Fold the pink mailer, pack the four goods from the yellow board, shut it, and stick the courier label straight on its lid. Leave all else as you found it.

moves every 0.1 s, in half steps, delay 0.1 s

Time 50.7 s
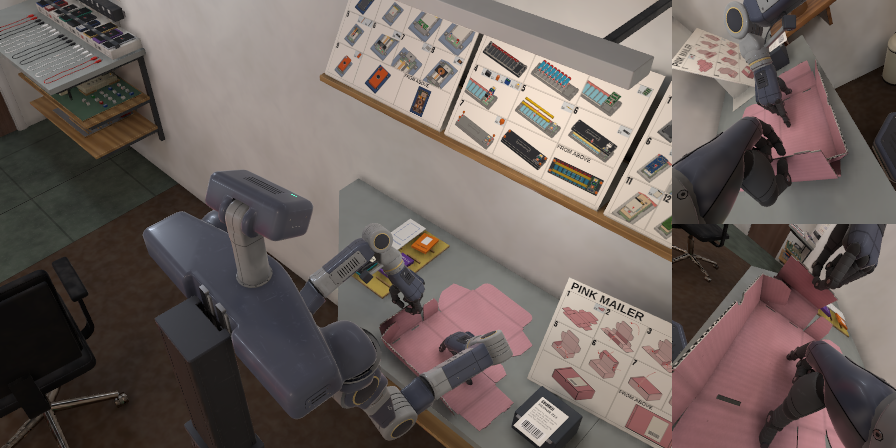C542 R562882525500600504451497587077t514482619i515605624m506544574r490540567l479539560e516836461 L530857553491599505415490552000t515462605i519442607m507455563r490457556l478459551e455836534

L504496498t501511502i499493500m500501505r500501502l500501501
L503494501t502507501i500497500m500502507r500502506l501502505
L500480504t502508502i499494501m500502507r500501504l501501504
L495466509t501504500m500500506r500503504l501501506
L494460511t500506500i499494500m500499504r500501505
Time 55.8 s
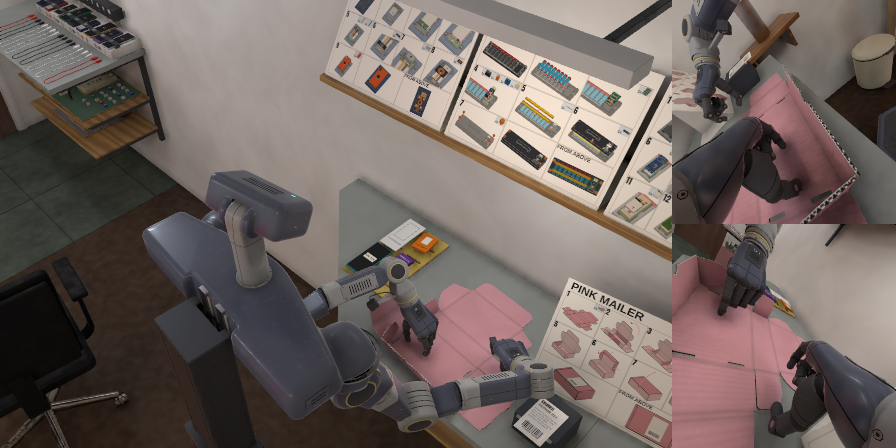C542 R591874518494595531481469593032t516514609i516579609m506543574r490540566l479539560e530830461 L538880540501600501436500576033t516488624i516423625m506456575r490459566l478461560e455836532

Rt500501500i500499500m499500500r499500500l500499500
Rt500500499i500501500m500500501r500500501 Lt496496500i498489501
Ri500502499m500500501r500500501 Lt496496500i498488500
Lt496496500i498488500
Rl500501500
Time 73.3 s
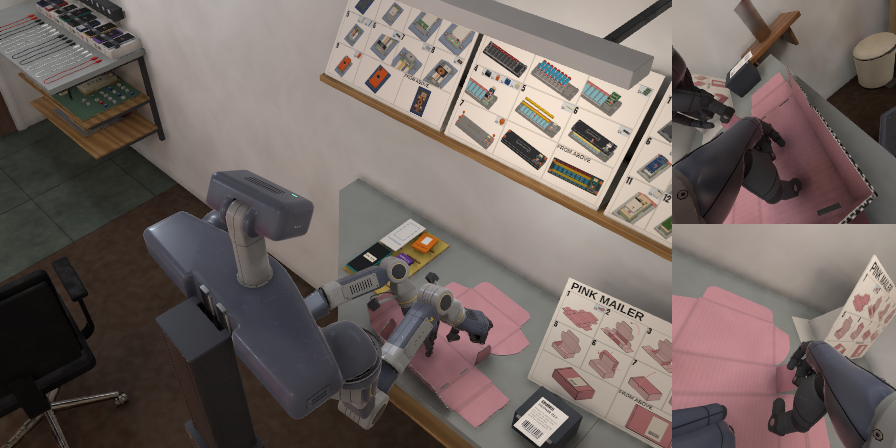C542 R571864532497600500598503521030t516516607i516578607m506543575r490540566l478539560e500837468 L539880540501600501435500576035t515487624i515418625m506457574r490460566l479461559e455836532

Li501501501
Rt500497504i500506503m500501503 Li501501501
Rt501485511i500522506m499510521r499501511l500500502
Rt501469511i502538504m498542539r497521539l500505526 Lt500500501i501502500
Rt500458500i505543496m498573532r496561546l495536545
Rt497463490m499571512r497587524l489575528
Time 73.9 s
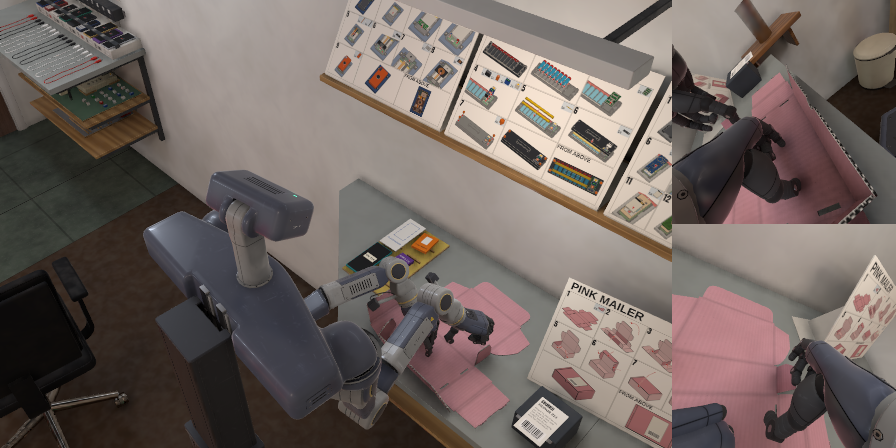C542 R571864532497600500598503522096t517486619i518616613m504582615r487560606l478544588e500837469 L539880540501600501435500576034t515487624i515418625m506457574r490460566l479461559e455836532

Rt498479488i503514494r500563502l491576501
Rt499492493m500521493r502528492l499550479 Li501503501
Rt500498496m500509496r501512494l501518485
R502502499r500508496l501507492
R506514495507502515500m500501499 Lt500499500i501503500
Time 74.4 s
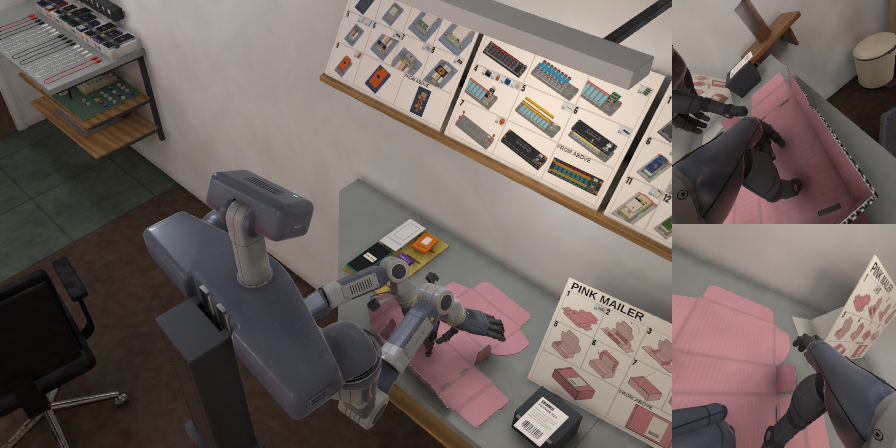C542 R571864532497600500598503522096t515464606i521629607m504630608r487629606l469624585e500837468 L539880540501600501435500576034t516487625i515419626m506457574r490460566l479461559e455836532

R508528490513502529500
R505538491509502529500
R494542496503502521500 Li501504500
R483530492501500511500
R478510486
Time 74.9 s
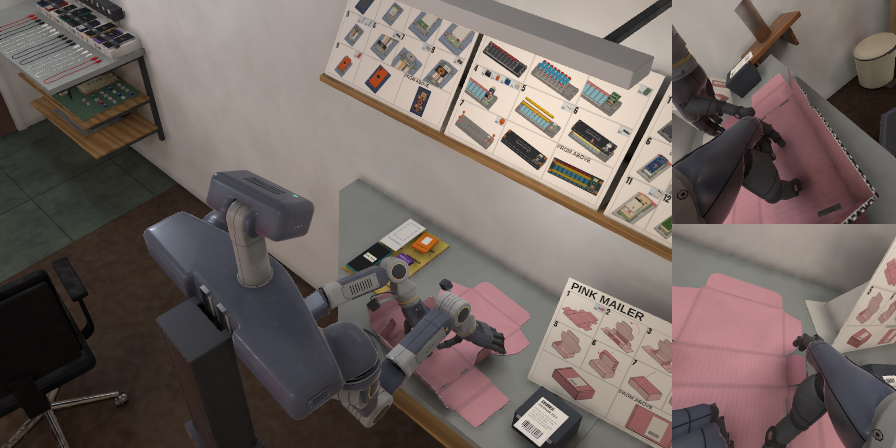C542 R569872530477597506595521521096t515464606i521629607m504630608r487631605l469625583e502837468 L540880540501600501435500576035t516488624i515419625m506457574r490460566l479461559e455836532

R475492483501500493500 Lt500498501
R475486483502500486500 Li501505501
R475486483503500483500
R477486484502500486500 Lt500497500i500505500
R477490484502498490500
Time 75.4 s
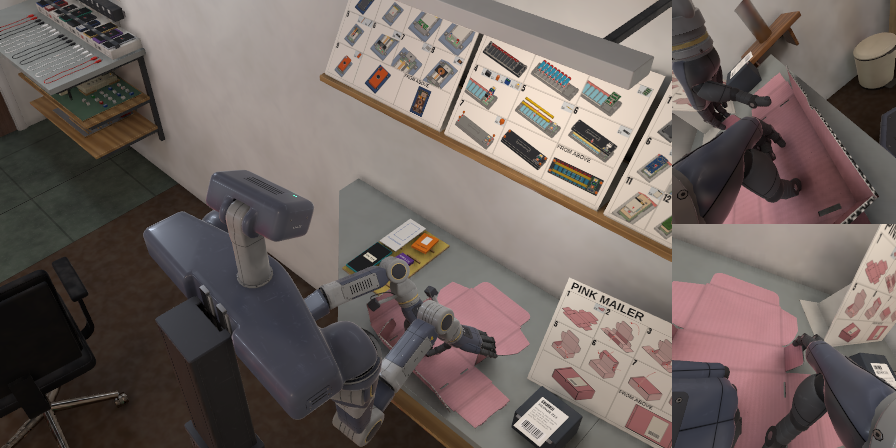C542 R563869525488599508597510521096t515464606i521629607m504631608r487631605l469625583e496840458 L539880540502600501435501576034t516487625i515419626m506457574r490460566l479461559e455836533

R476494482501498493500
R476496481501496493500
R476496481502496495500 Li501506500
R477500480501496497500
R478502481499496498500 Lt500496501
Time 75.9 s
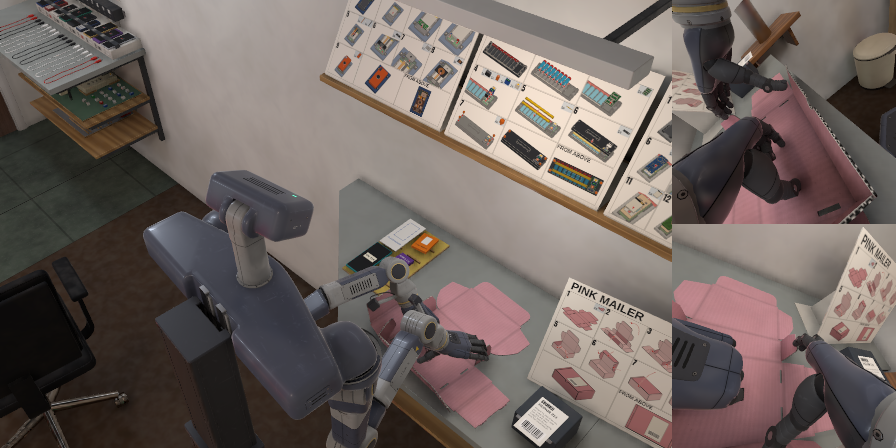C542 R556868519494599510597503525096t515464606i521629607m504631608r487631605l469625583e493842446 L539880540502600501435501576035t515487624i515419625m506457574r490460566l479461559e455836533

R478504481499496498500
R478508481499496498500
R479514483502496495500 Lt501496500i501507500
R480518485505496487500
R488522488504498480500
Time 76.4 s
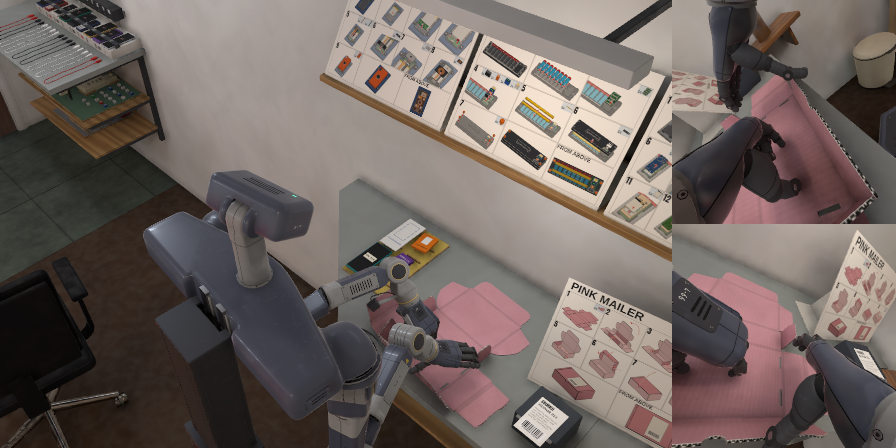C542 R551870515498599511596499528096t515464606i521629607m504631608r487631605l469625583e491842437 L539880540501600501435500576034t515487624i515419625m506457574r490460566l479461559e455836532

R495522494506498480500 Lt501495500
R499514498505498487500 Li502507500
R501506502502498495500
Li502508500
R501502502t500500501
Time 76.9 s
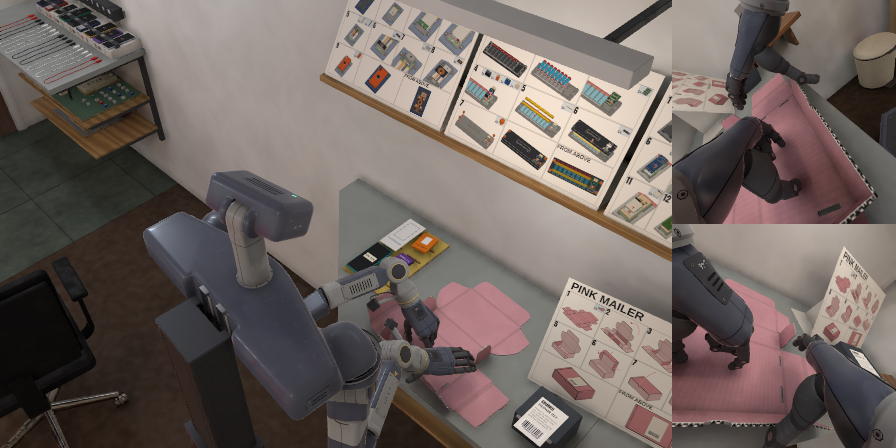C542 R550873513510598515594486529096t515464605i521629607m504631608r487631605l469625583e490841426 L539880540502600501435501576035t515487624i515419625m506457574r490460566l479461559e455836533

R503498501i500497503m500497503r500497503l501498503 Lt501494501
R508466503497498503500t500505504i500497502m500498501r500494505l501496505
R520432506492496506500t500505504
R555444519483488517500t500506504i500498501m500499500r500496503l501497504 Li501509500
R592476537475478527500t500502503i500498503m500496504r500495504l501496504 Lt501494500
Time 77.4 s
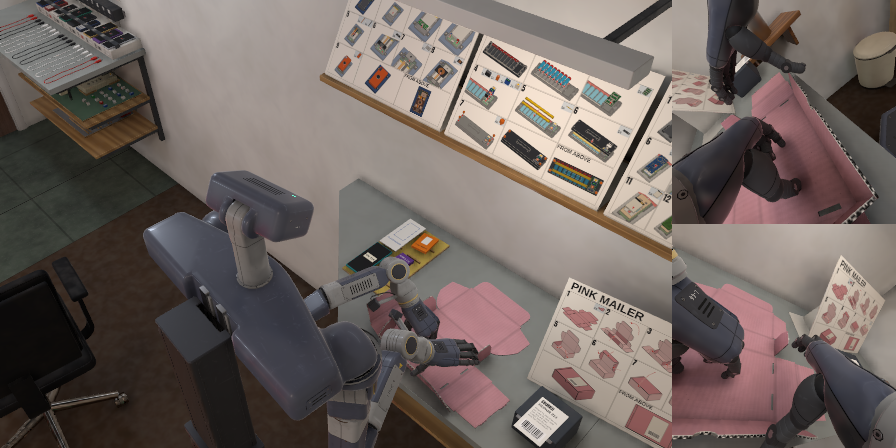C542 R556863514503600508594494534096t515468610i521626609m504628609r487625610l470621588e491842439 L539880540501600501435500576034t515487625i515419625m506457574r490460566l479461559e455836533

R607498550477478526500t500501502
R602512554482482519500t500501502i500497503m500496504
R568536541484490518500t500502502i500495504m500495504
R531554523487498519500t500503502
R508542512492500512500t500505503i500496502m500498501 Li501510499
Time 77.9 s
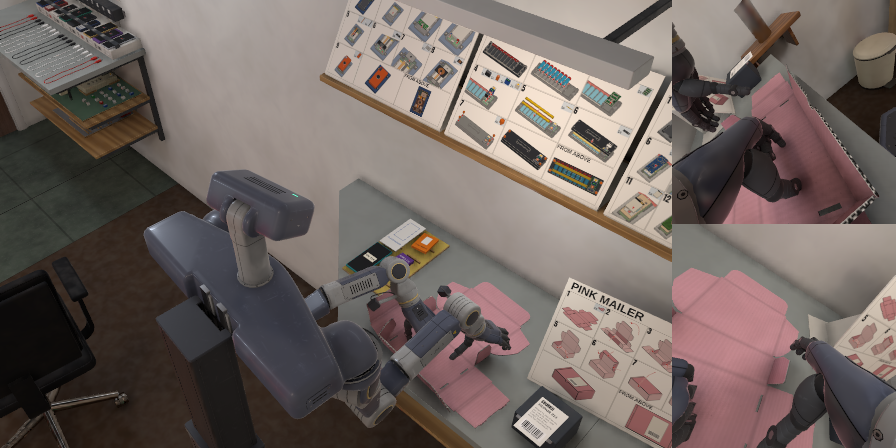C542 R576869525480598490587522545096t515472614i521621614m504621616r487621613l472616594e506835471 L540880540501600501435500576034t516487625i515419626m506457574r490460566l479461559e455836532

R502516504497500503500t501519509i500489505m500494502 Lt501493499
Rt500501500i500498501m500499500
R498502501t500508503i500495503m500497502
Rt500491495i501506497m500503499 Lt501492500
hold
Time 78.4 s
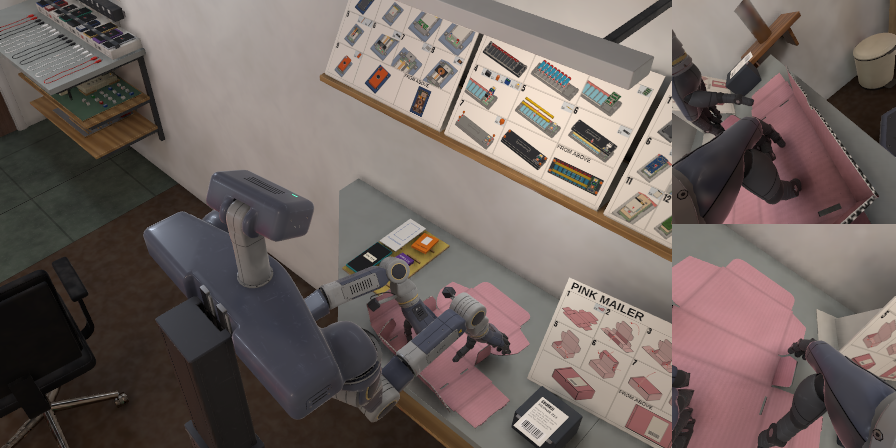C542 R576871526479597489586524545096t515481618i521615618m504618617r487621613l472616594e506835472 L540880540502600500435501576035t516488624i515419625m506457574r490460566l479461559e455836532

R504494500494500511500m500502499
R510480502484496532500
R509468500480494538500e556446564 Lt501492500
R497470495488496521500
R486478489
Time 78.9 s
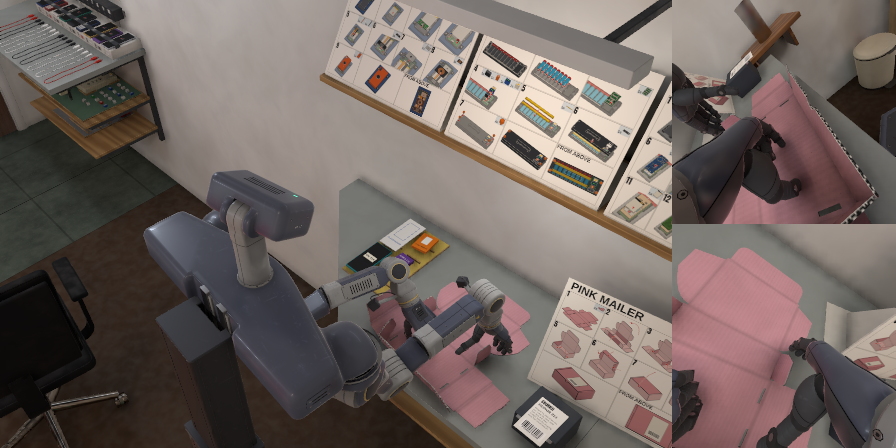C542 R576865525460589478578546543096t516474615i521620615m504620616r487621613l472616593e515827482 L540880540501600500435501576035t516488624i515419625m506457574r490460566l479461559e455836532

R479482483504498494500 Lt500491501
R475486485506498489500 Li501510500
R475490485507500486500 Lt500491500
R475492485508500488500i499499501
R475496483506500489500
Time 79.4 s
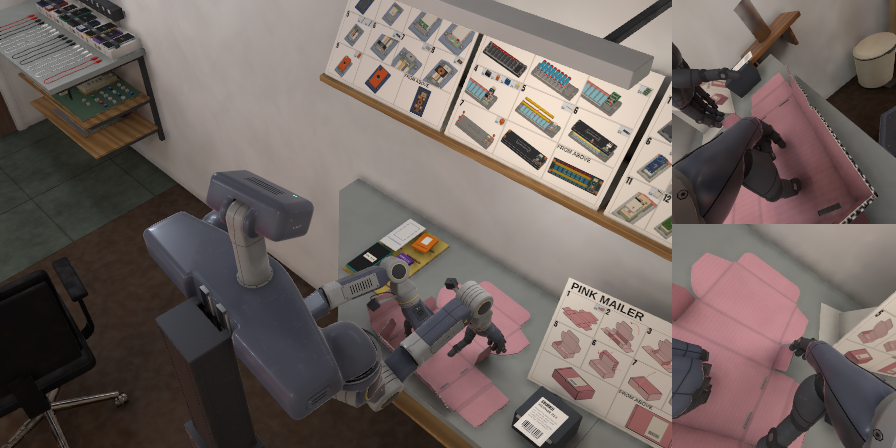C542 R570862521468593482581536546096t516474615i522621614m504620616r487621613l472616593e509832477 L539880540501600501435500576033t515487625i515421625m506457574r490460566l479461559e455836533

R475498483506500489500
R475500483507500490500 Li501508500
R476502482507500490500 Lt501492500i501507500
R476504482506500489500
R476508482506500489500
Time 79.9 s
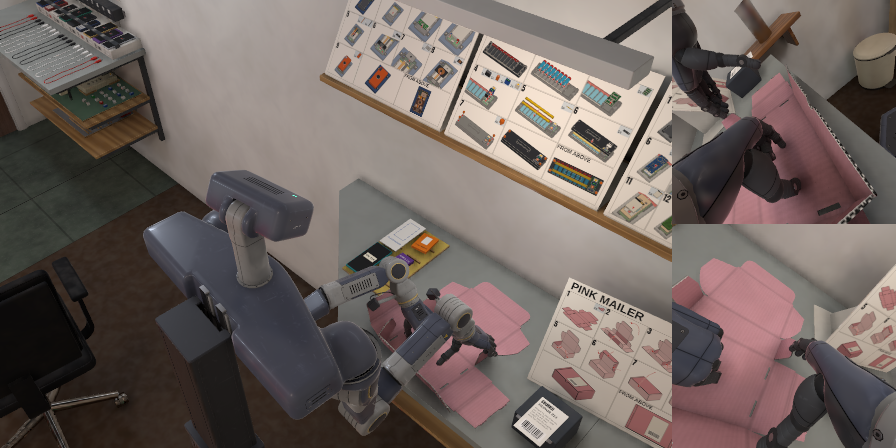C542 R563861515480597489585523548096t516474615i521620615m504620616r487621613l472616593e499839463 L539880540502600500435501576033t515487624i515421626m506457574r490460566l479461559e455836533

R475510483507500490500
R475512485507500490500
R479514483506500489500
R479516483506500489500 Li500506500
R478518486506500489500
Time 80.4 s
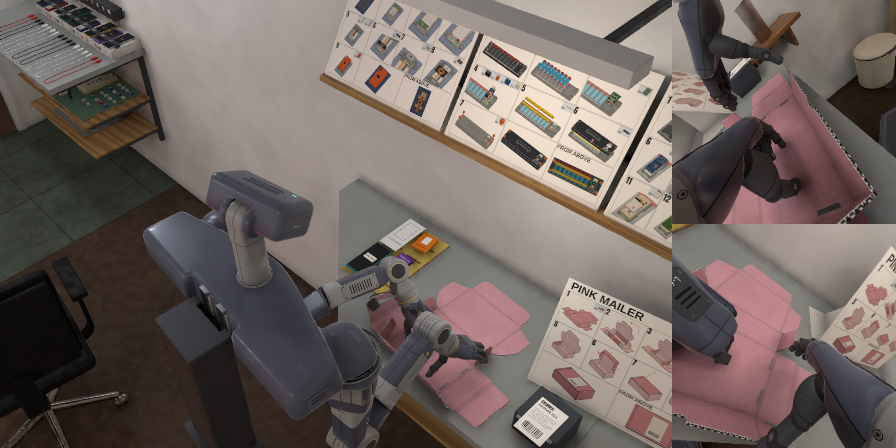C542 R557865510491599495587510549096t516474615i521620615m504620616r487621613l472616593e493842446 L539880540502600501435501576033t515487624i515421626m506457574r490460566l479461559e455836533

R482520489508500485500
R490524492515502475500 Li501505499
R496522495514500474500
R497512499508498485500
R501504502503500497500
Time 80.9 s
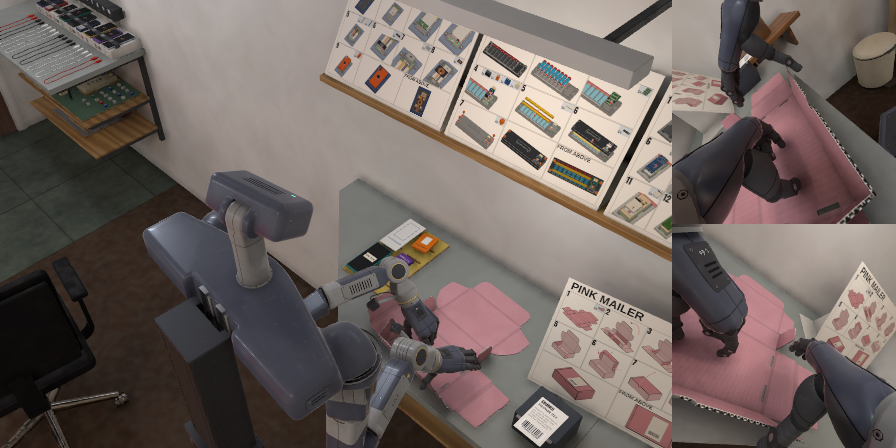C542 R554869508509599505586489549096t516474615i521620615m504620616r487621613l472616593e489841427 L539880540501600501435500576033t515486624i515420625m506457574r490460566l479461559e455836533

Li501505500
hold
hold
R518470511495500509500
R539442522489500518500 Lt502493500i501505501
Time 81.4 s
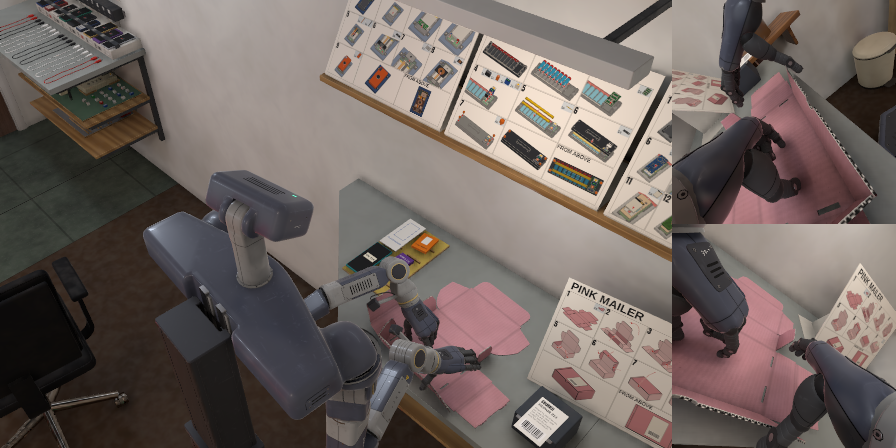C542 R556867509507600504587492549096t516474615i521620615m504620616r487621613l472616593e490842432 L539880540501600501435500576033t515486624i515420625m506457574r490460566l479461559e455836533

R558452535484500527500
R570480542481500535500 Li501504501
R576490544478500539500
R574494545478500539500
R562506544479500536500
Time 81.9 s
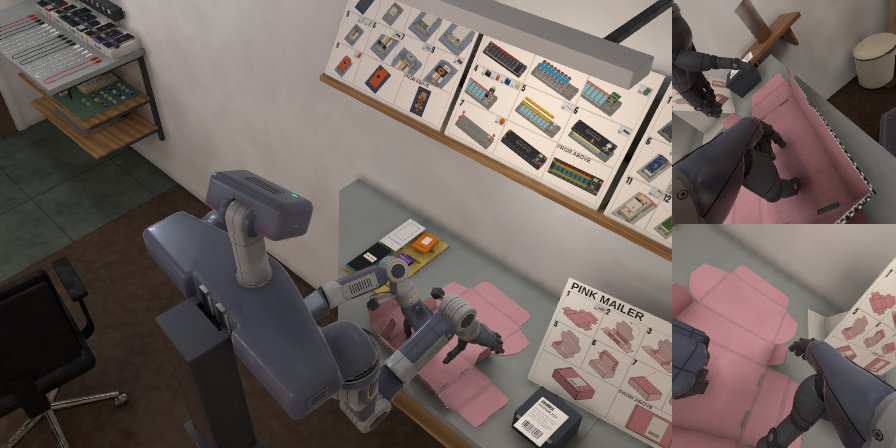C542 R571860518478597488584525547096t516474615i521620615m504620616r487621613l472616593e501837467 L539880540502600500435501576032t516486624i515420626m506457574r490460566l479461559e455836533

R545520539482500533500
R518534525487500524500 Lt501494500
R498540510492500512500
R495528503497500503500 Li500504500
Li500503500
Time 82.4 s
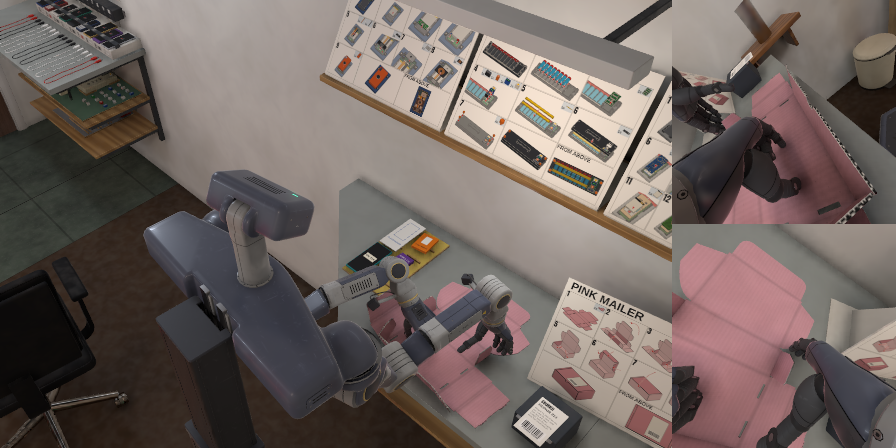C542 R576867524456586475575550542096t516474615i521620615m504620616r487621613l472616593e517824483 L539880540502600500435501576032t516486624i515420626m506457574r490460566l479461559e455836533

hold
R501502502
Lt501495500
Li500503500
R497498497501500497500
R487494491504500494500
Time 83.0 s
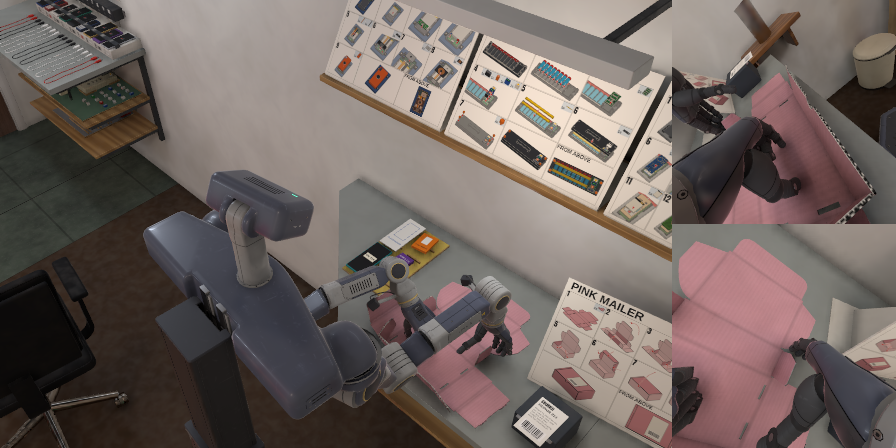C542 R576867524457587476576549543096t516474615i521620615m504620616r487621613l472616593e517825483 L539880540501600500435501576033t515486624i515420625m506457574r490460566l479461559e455836533

R481490487505500491500e467522487
R478486486507500490500
R478488486506500489500i500498501
R477490484506500489500 Li500502500
R483492488505500491500 Lt501495500
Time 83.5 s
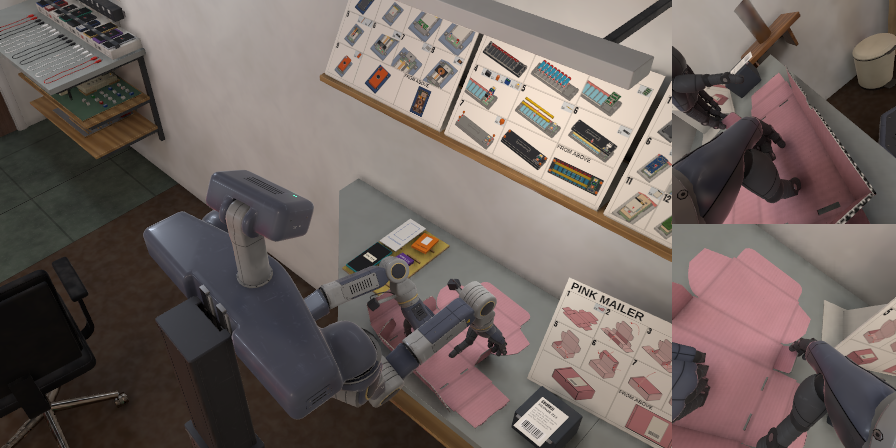C542 R571863521467593481581538545096t516474615i521620615m504620616r487621613l472616593e508832477 L539880540501600501436500576033t515486624i515420625m506457574r490460566l479461559e455836533

R493498494503500497500 Li501502500
hold
hold
Lt501496500
R510500507
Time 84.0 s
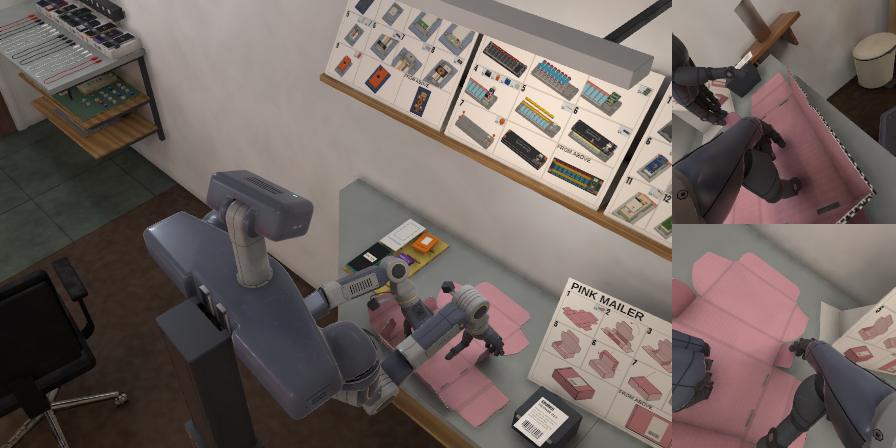C542 R570863520469593483581536546096t516474615i521620615m504620616r487621613l472616593e506833475 L539880540501600501435500576033t516486624i515420625m506457574r490460566l479461559e455836533

R524500519
R532502531498512505500 Lt501496501
R527506540496532511500
R518508543494546516500
R510508541495554518500 Li500502501
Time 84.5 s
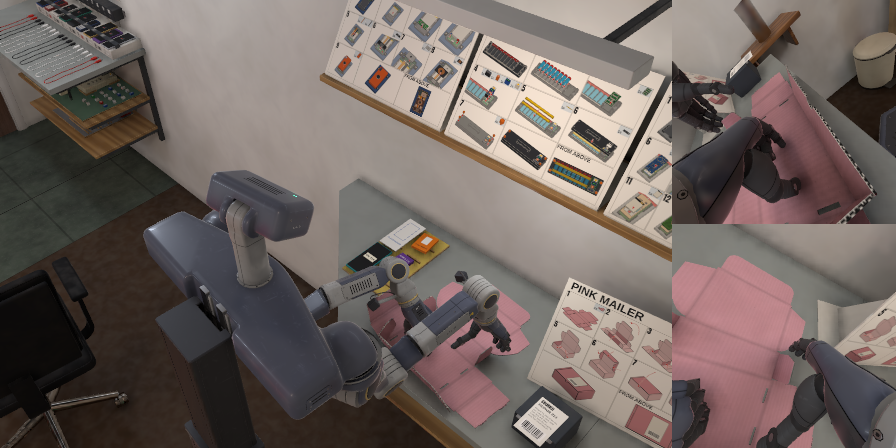C542 R575864529458590488586544527096t516474615i521620615m504620616r487621613l472616593e513825485 L539880540501600501435500576033t516486624i515420625m506457574r490460566l479461559e455836533

R504512538498558514500
R495518533499558507500 Lt501497500
R489516518498546501500 Li500501500
R487508501500522500500
R485500492499506498500
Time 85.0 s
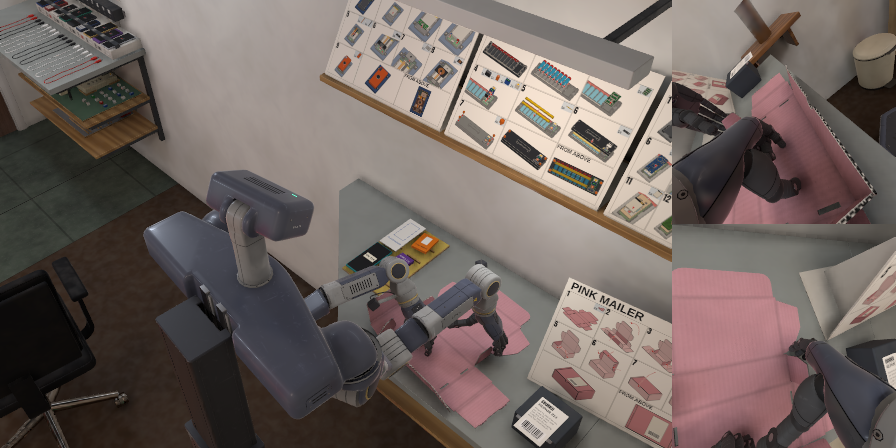C542 R573867536450587507586550488096t516474615i521620615m504620616r487621613l472616593e514821489 L539880540501600500435501576033t516486624i515420625m506457574r490460566l479461559e455836533

R485494492500500496500 Li500501500
R487492491499498494500
R485490492499498494500 Lt501497501
R485490492498500492500
R485490492498500492500 Li500500501
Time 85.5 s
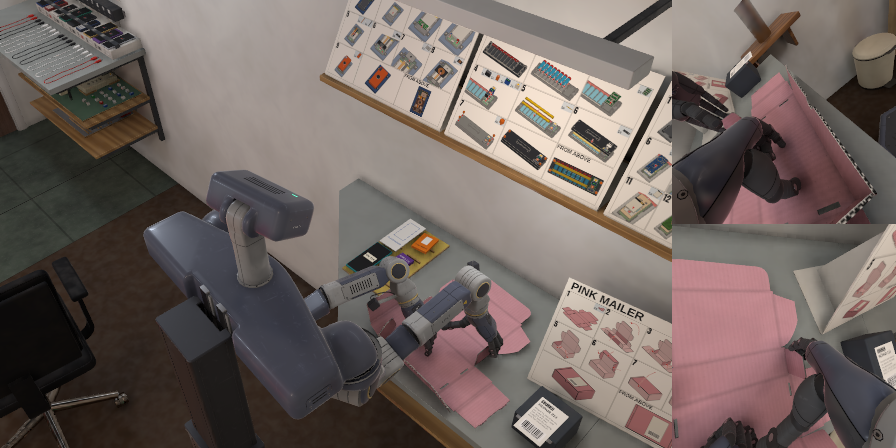C542 R570864533456590506589544489096t516474615i522620615m504621616r487621613l472616593e508825486 L539880540501600501435500576033t516486624i515420625m506457574r490460566l479461559e455836533

R485490492498500492500
R483492492498502492500
R482494491497502493500i497499500m501498501
R482496489497500495500i496498501 Lt500498500
R487498491498500496500i496497501
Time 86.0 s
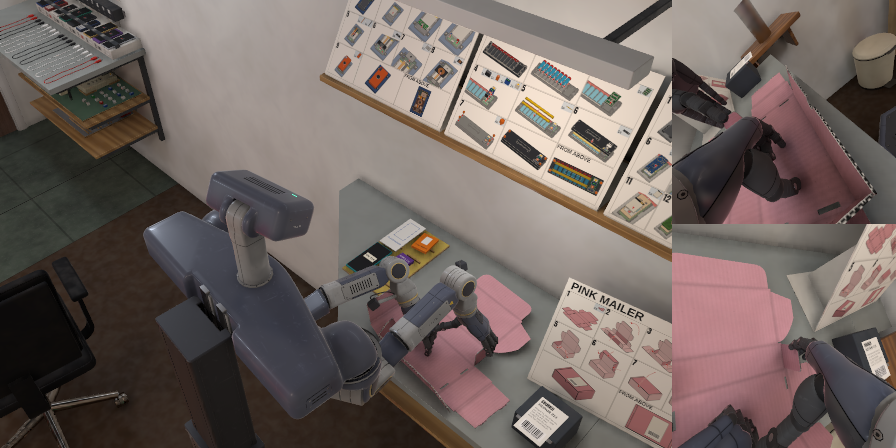C542 R566862531464593505592537488096t516474615i524623614m504622616r487621613l472616593e503829483 L539880540501600501436500576032t516486625i515420626m506457574r490460566l479461559e455836533

R493500494i495496502l500501499
Ri494495502m501496501
Ri494494503m501496502
hold
R501496502498488496500i493493503m501496502 Lt500499501i499499500
R508480507499464487500i493493503m501496501
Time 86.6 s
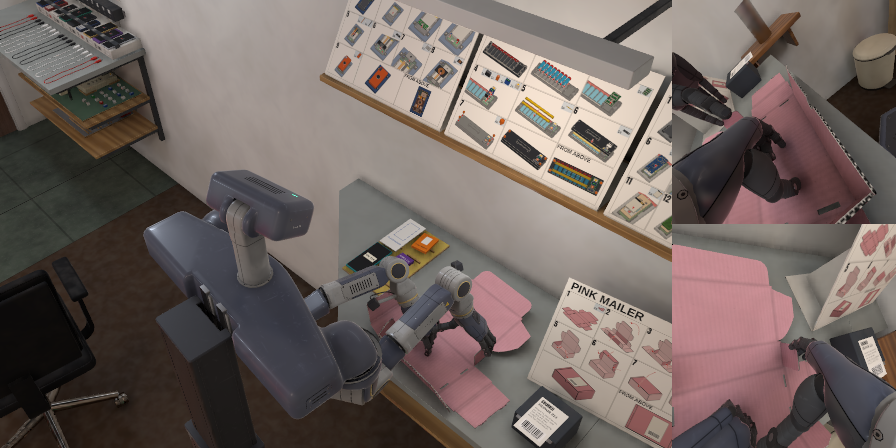C542 R565861530465594504593535490096t516474615i523622615m504621617r487621613l472616593e503830481 L539880540501600500435501576032t516486624i515420626m506457574r490460566l479461559e455836533

R513472509501446484500e498506490
R515478508504440485500i500500501m501500500
R516490506505438487500i502503499m500502499 Lt501499500i500499500
R516498501507438490500i503504498
R516504497508438494500i503503498 Lt501500500
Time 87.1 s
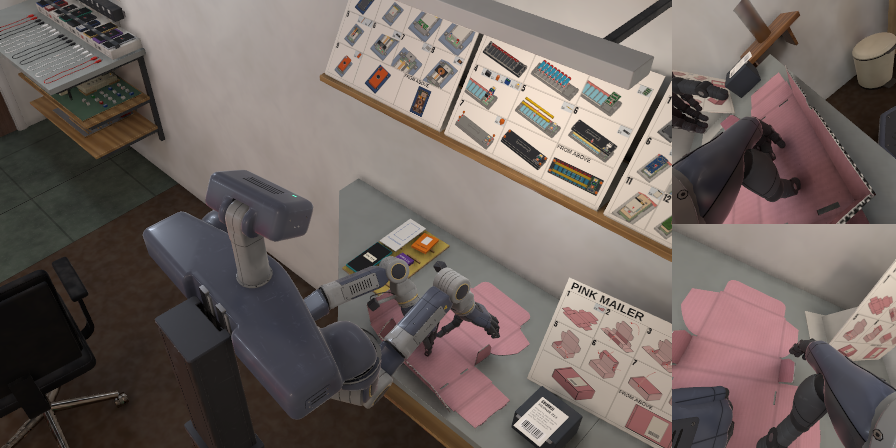C542 R569856532480598492589522541096t515474615i519618617m505619617r487621613l472616593e504832477 L539880540501600501436500576032t515486625i514420625m506457574r490460566l479461559e455836532

R516506497508436494500
R516506497506436495500m500501500
R514506496506438495500 Li501498501
R514506496508438494500
R515506495508436494500
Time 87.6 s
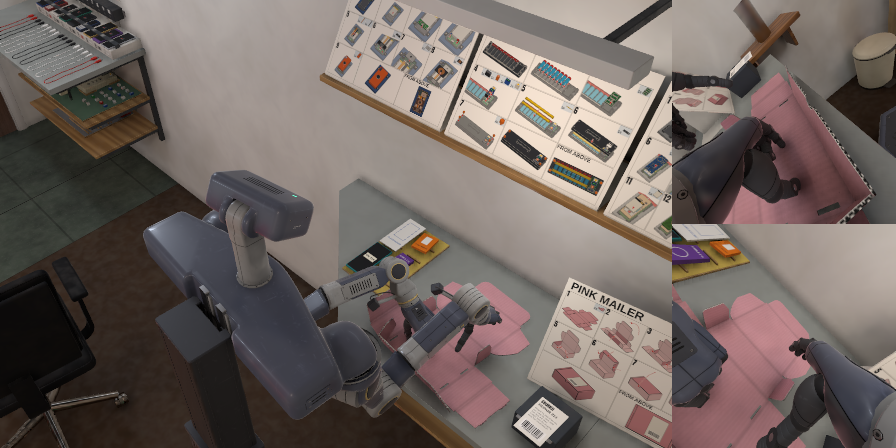C542 R573858531491599490550513586096t515474615i521620615m504621617r487621613l472616593e509833473 L539880540501600501435500576033t515487624i515420625m506457574r490460566l479461559e455836533

R515506495506436495500
R515506495506436495500
R515506495508436494500
R515506495508436494500
R515506495506436495500e543476511 Li500497500
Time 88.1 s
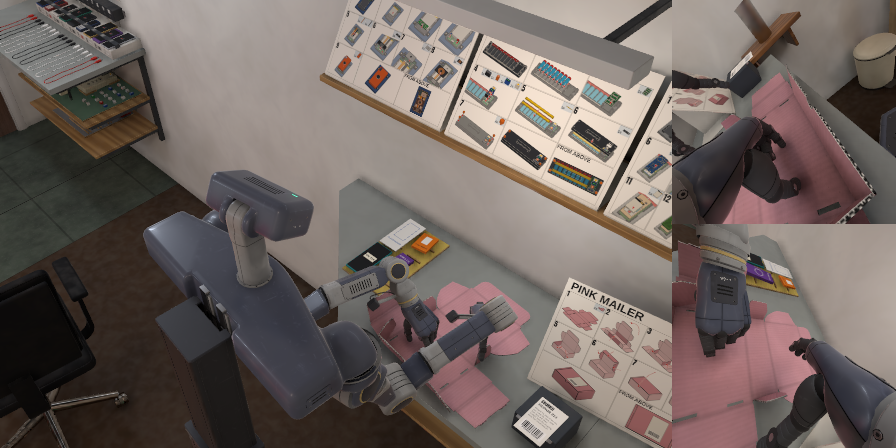C542 R577859529501600495491505599096t515474615i521620615m504621617r487621613l472616593e520829474 L539880540502600500435501576033t515486624i515420625m506457574r490460566l479461559e455836533

R516504492506438495500e545472512
R516504492506438495500
R515506495508436494500
R512506497506450495500
R507502497504478498500
